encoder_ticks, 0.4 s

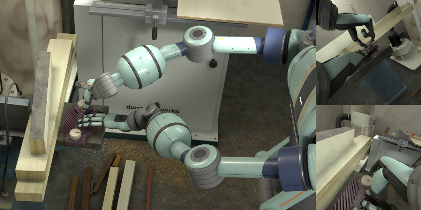R joints 82 15 -101 48 -131 81 -44, 755 -240 893, 37 2 -93, 8 -100 1, 19, tips 12 22 124, 15 67 125, 7 45 63, -10 43 56. L joints 67 -9 -94 54 14 -55 81, 665 -160 826, 30 -5 -95, -94 17 -31, 30, tips 55 -104 75, 27 -144 96, 5 -154 101, -18 -145 97. Torso joints 412. Camera 478 1079 2108, 1 -74 -67, -100 -7 6
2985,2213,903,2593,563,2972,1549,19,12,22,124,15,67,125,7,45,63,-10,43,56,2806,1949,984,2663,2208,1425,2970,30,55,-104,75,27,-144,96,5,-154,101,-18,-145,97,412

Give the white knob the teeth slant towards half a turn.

2986,2230,900,2612,559,2942,1525,21,12,21,124,16,69,126,7,44,63,-10,43,56,2802,1936,989,2627,2263,1437,2928,15,55,-104,75,27,-140,101,5,-128,123,-18,-144,98,412
